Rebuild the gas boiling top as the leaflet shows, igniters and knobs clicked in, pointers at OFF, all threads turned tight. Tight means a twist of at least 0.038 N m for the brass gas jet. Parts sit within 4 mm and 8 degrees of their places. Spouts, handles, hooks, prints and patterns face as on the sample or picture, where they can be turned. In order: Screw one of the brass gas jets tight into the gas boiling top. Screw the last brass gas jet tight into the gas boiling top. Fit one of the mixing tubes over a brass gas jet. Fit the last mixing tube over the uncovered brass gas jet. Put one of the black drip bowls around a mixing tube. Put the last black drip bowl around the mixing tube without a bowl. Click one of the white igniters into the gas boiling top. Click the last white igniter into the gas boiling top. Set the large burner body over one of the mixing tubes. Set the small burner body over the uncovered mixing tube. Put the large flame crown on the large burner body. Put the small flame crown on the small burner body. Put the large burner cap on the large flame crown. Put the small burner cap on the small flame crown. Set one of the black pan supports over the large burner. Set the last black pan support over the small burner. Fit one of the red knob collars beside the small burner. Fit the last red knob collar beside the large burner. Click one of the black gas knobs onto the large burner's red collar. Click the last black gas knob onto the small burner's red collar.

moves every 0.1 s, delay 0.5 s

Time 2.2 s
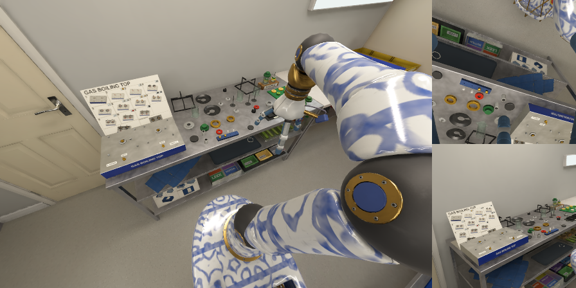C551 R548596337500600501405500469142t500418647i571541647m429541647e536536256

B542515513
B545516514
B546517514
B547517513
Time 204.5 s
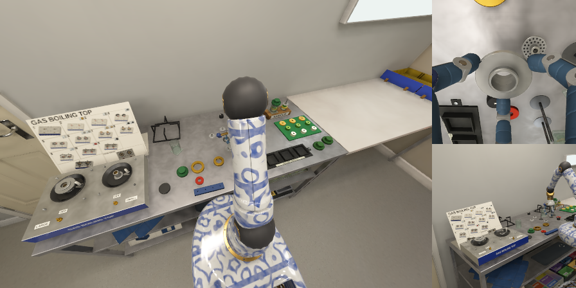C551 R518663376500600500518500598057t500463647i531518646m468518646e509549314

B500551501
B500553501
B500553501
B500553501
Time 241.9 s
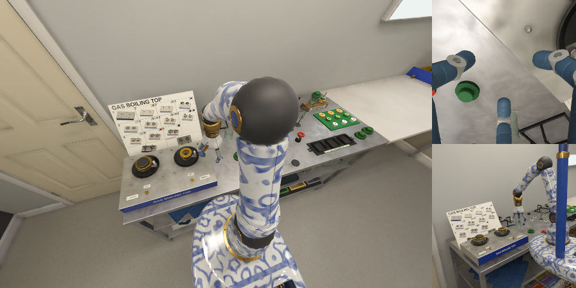C551 R492650351499600500445500583070t500457647i537521646m463521646e512537290

R552509505
R552509505
R553509504
R553509504
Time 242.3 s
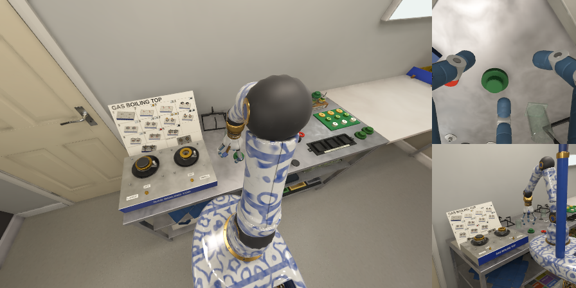C551 R515654353499600500444500583070t500457647i537521646m463521646e517538292

R553509505
R552509505501500500500
R552509505
R552510505e522515519
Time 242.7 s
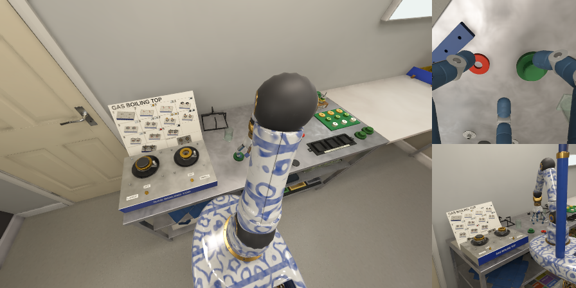C551 R539658356500600500444500583070t500457647i537521646m463521646e523540299

R552511505
R552511505
R552512504500500499500
R551513504
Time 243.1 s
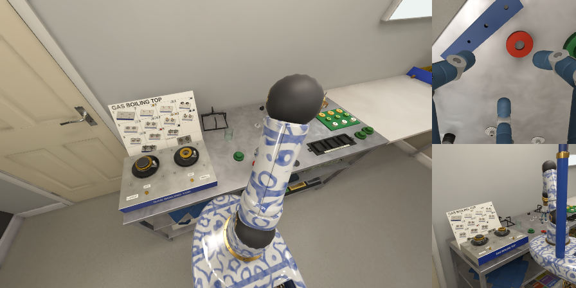C551 R563662358499600500444499583070t500457647i537521646m463521646e532544307

R547515504
R542516504
R528515503
R514513502
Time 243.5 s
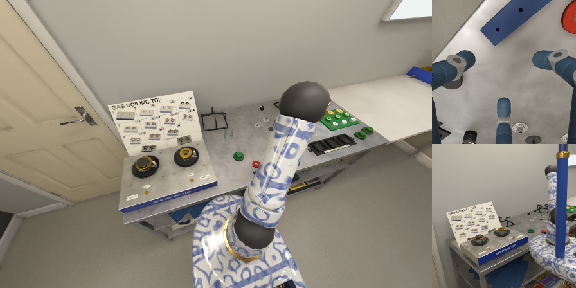C551 R586667360499600501444499583070t500457647i537521646m463521646e544552315

R505507501
hold
hold
hold
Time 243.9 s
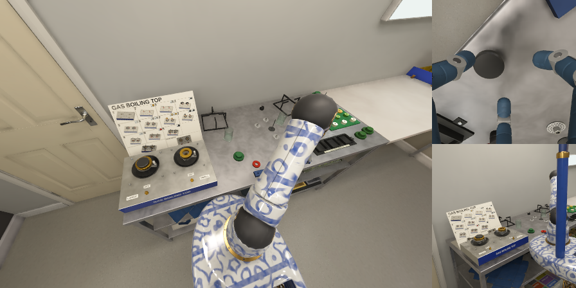C551 R607674361499600500443499582070t500457647i537521646m463521646e557563320

hold
Rt500503500i498499500m502499500
Rt500505500i496498500m504498500
Rt500505500
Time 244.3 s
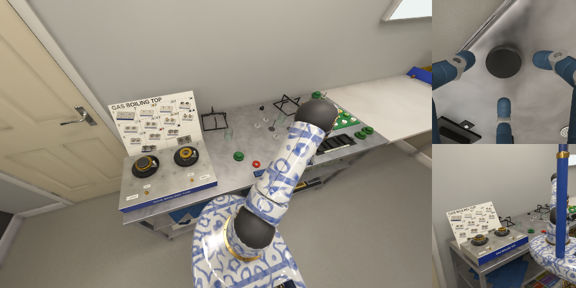C551 R611677362500600501443499582070t500457647i537521646m463521646e560566321

Rt500505500i496498500m504498500
Rt500501500i500499500m501500500
Rt500504499i495497499m505497499
R500501500t500501500i499499500m501499500
R499506498t500503500i497499500m503498500
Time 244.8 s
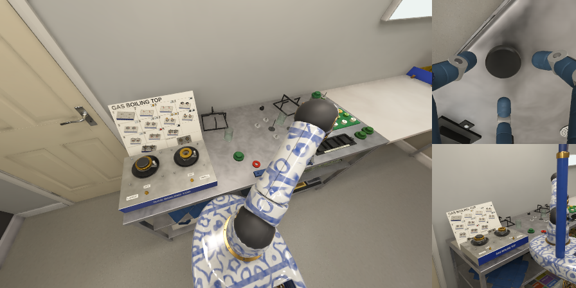C551 R611677362500600501443499582068t500459647i536521646m464521646e560566321

R499511497t500507499i493496499m508495499
R499512498t500499500i500500501m500500501
R500511499
R500507500m496502501
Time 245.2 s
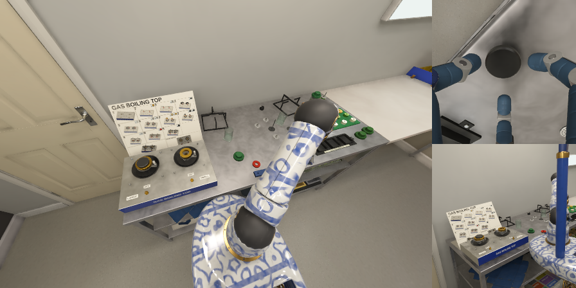C551 R611677362500600501443499583056t500465646i531518646m469518646e560566321

Rm498501500
hold
hold
Rt500504500i495497500m505497500
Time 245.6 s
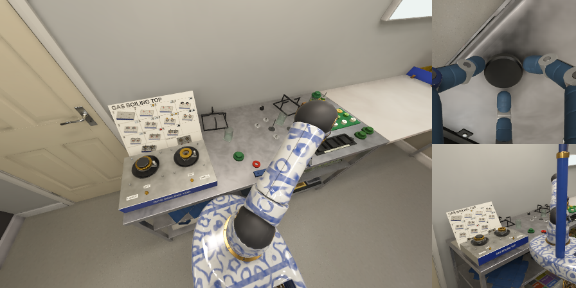C551 R611682361500600501444499583050t500467646i529517646m472516646e561568322

hold
Rt500504500i495497500
Rt500504500i495497500m505497500
Rt500504500i495497500m505497500
Rt500502501i499499500m502499500
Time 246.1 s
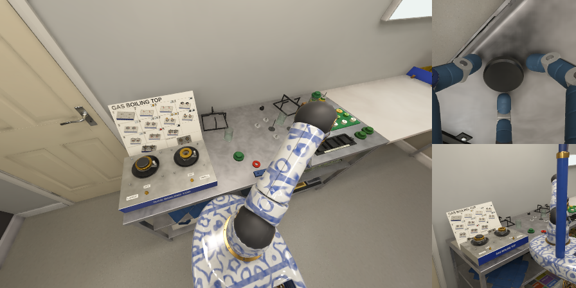C551 R611683361500600501444499583055t500465646i531518647m469518647e561569322

Rt500503499i494497498m505497498
Rt500508497i489494495m511494495
Rt500511495i485491493m514492493
hold
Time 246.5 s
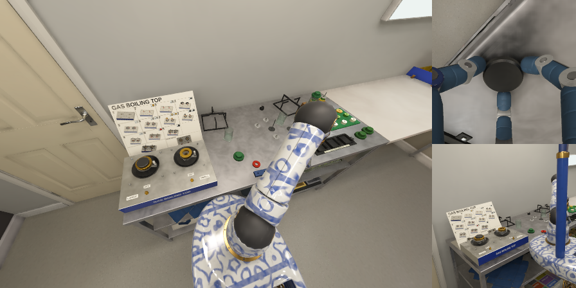C551 R611683361500600501444499583042t500470647i525514647m475514647e561569322

R499495500i486492494
R499487500t500510497m513492495
R491479500500498500500
R477473499500497500500
R464472499500496500500
R455475499500494500500
R451480499500494500500
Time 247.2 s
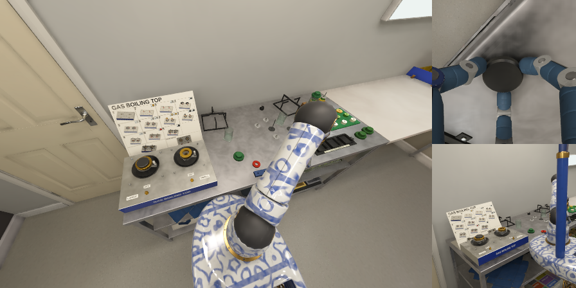C551 R611683361500600501444499583040t500471646i524513646m477514646e561568322

R449483500499494500500
R449484500499493501500
R449486499500493501500
R448487499500494501500
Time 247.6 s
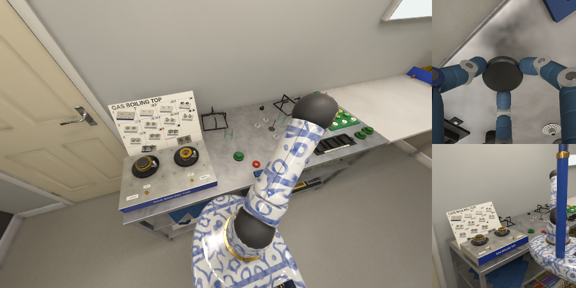C551 R601672361500600501440499580040t500471646i523513646m476513646e553559318

R448487500499494501500
R449488499499494500500
R449489499500493500500
R448490499500493501500
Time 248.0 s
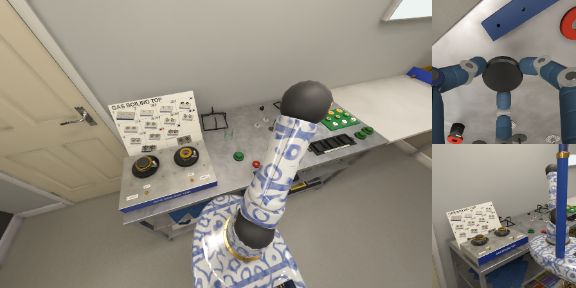C551 R579664361501600501432500574040t500471646i523513646m476513646e540549311

R448490500499494501500
R448489500499494501500
R448489499500493501500
R448490499500493501500
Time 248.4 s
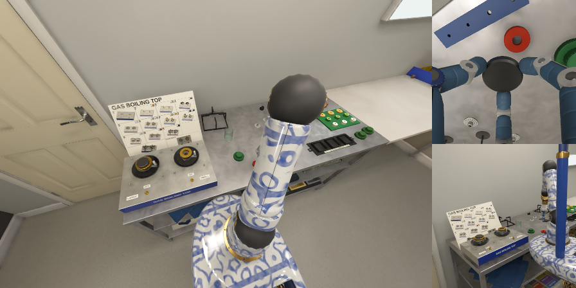C551 R556659360501600501426500567040t500471646i523513646m476513646e530543304

R449490500500494501500
R449490500500494500500
R448490499500494500500
R447490499500493501500
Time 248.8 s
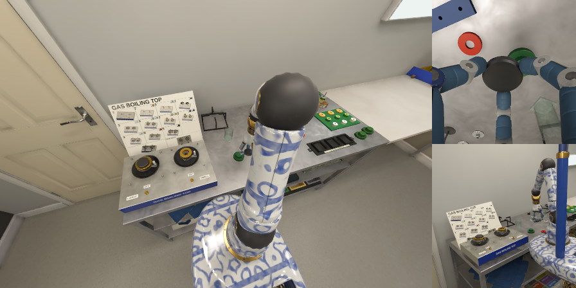C551 R536655360501600501420500560040t500471646i523513646m476513646e522540298

R448491500500493501500
R449492499500493501500
R448493499500494501500t500511496i487492494
R448495500500494501500
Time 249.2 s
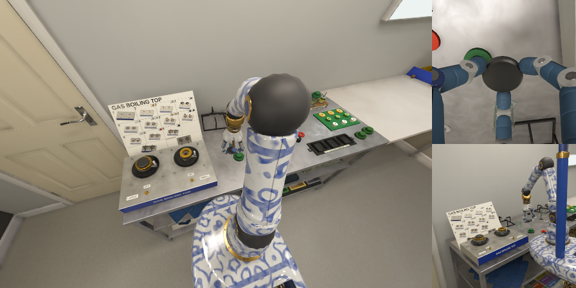C551 R510650360501600501414500551040t500471646i523513646m476513646e517538295

R447497500500493501500e479508510
R450501499500493501500
R454507499500494501500
R465511500500496500500
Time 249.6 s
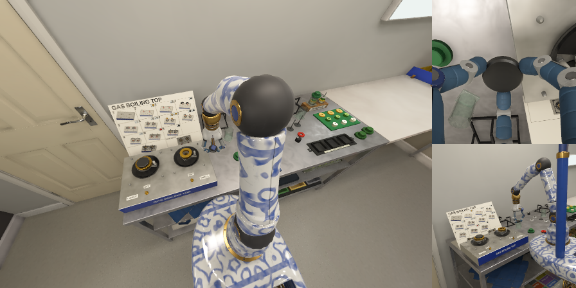C551 R487646359500600501409500542040t500471646i523513646m476513646e511539295

R481513500500498500500
R493510500
R499504500
R501501500
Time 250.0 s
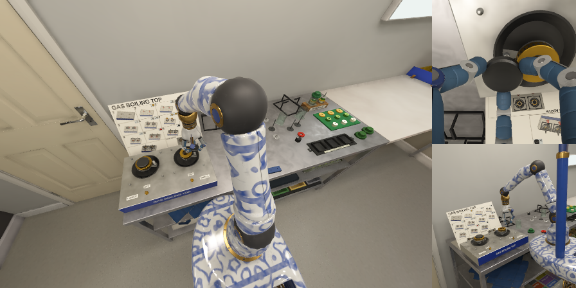C551 R464645359500600501405500532040t500471646i523513646m476513646e503542299

hold
hold
R500502501
R500505502501500501500
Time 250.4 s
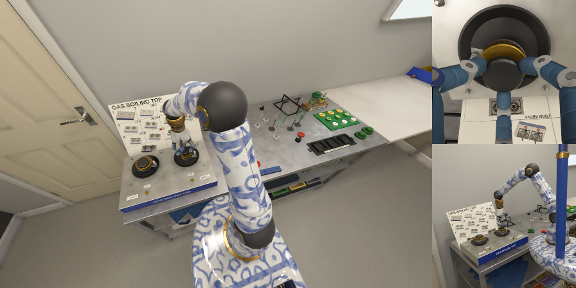C551 R453650359500600500404500528040t500471646i523513646m476513646e497546304

R500506502
R501505500
R500503500
hold
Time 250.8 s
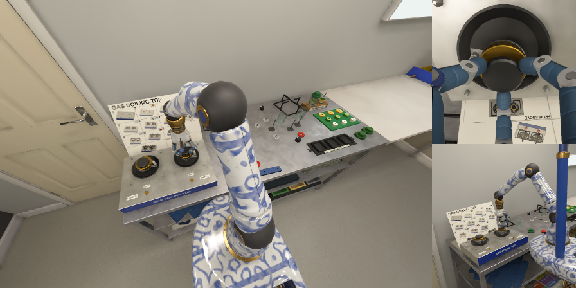C551 R453651359500600500404500529040t500471646i523513646m476513646e497546304

Ri488491495m512492495
hold
R500502500t500508497i491493496m509494496
Rt500503499i497498499m503498499
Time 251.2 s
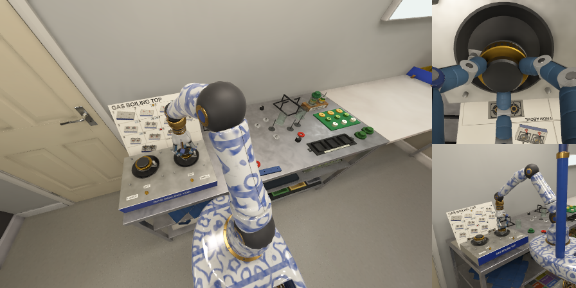C551 R453653359499600501404499529040t500471646i523513646m476513646e496547305

R501501500t500499500i500501500m500501500
Rt500499500i501501500m499501500
Rt500499500i502501500m498501500
Rt500498500i503501500m498501500
R500500500t500495500i506503500m494504500
R500497500i508504501m493504501
R500494499t500498500i507504501m493504500
R500493499i503502500m498501500
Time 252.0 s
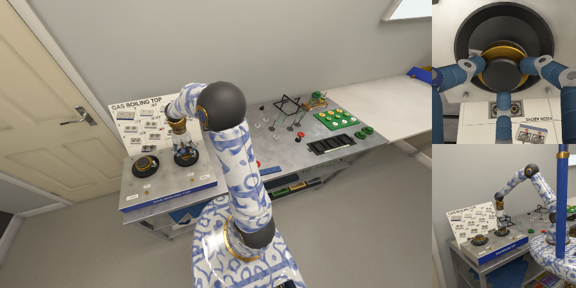C551 R453653359499600501404499529042t500468646i524514646m475514646e496547305

R500494500i500501500
Ri499500500
R500499500
hold
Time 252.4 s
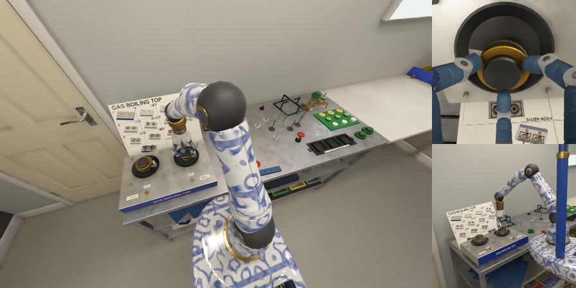C551 R453653359499600501404499529050t500465646i528516646m472516646e497546305

hold
Rt500489501i507504501m494504501
Rt500490501
Rt500490500m494504500
